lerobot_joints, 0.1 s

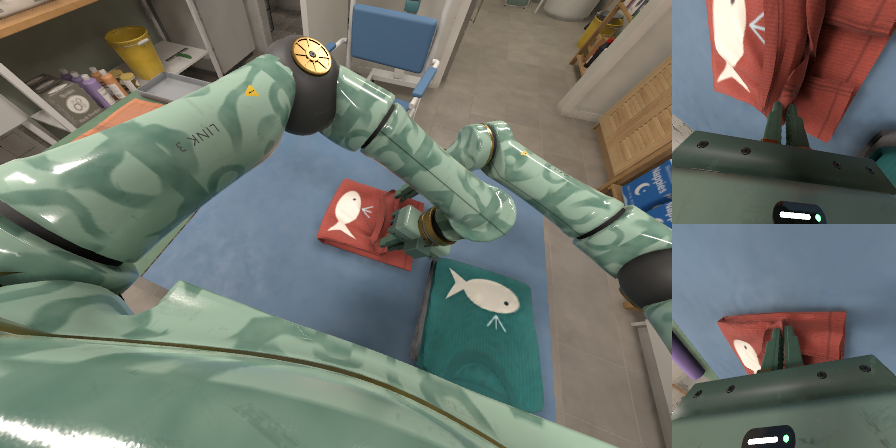R joints 73 24 -75 82 -121 80 31, 539 -24 839, 1 46 -89, -2 -89 -46, 4. L joints 103 -14 -118 82 133 -109 128, 390 -20 842, 1 47 -88, -2 -88 -47, 8. Torso joints 281. Base. Camera 153 21 1299, 47 16 -87, 32 -95 0
{"right_j1.pos": 73.4, "right_j2.pos": 23.8, "right_j3.pos": -74.9, "right_j4.pos": 82.3, "right_j5.pos": -120.8, "right_j6.pos": 79.9, "right_j7.pos": 30.6, "right_grip.pos": 4, "left_j1.pos": 102.5, "left_j2.pos": -14.5, "left_j3.pos": -118.4, "left_j4.pos": 82.3, "left_j5.pos": 133.3, "left_j6.pos": -108.9, "left_j7.pos": 127.5, "left_grip.pos": 7, "t1.pos": 280.6, "forward.pos": 0.0, "left.pos": 0.0, "turn_left.pos": 0.0}

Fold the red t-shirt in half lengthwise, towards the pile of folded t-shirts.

{"right_j1.pos": 73.2, "right_j2.pos": 24.3, "right_j3.pos": -74.8, "right_j4.pos": 82.3, "right_j5.pos": -120.6, "right_j6.pos": 79.8, "right_j7.pos": 30.2, "right_grip.pos": 0, "left_j1.pos": 102.1, "left_j2.pos": -15.2, "left_j3.pos": -118.5, "left_j4.pos": 81.3, "left_j5.pos": 133.3, "left_j6.pos": -108.9, "left_j7.pos": 127.4, "left_grip.pos": 6, "t1.pos": 280.6, "forward.pos": 0.0, "left.pos": -0.2, "turn_left.pos": 0.0}
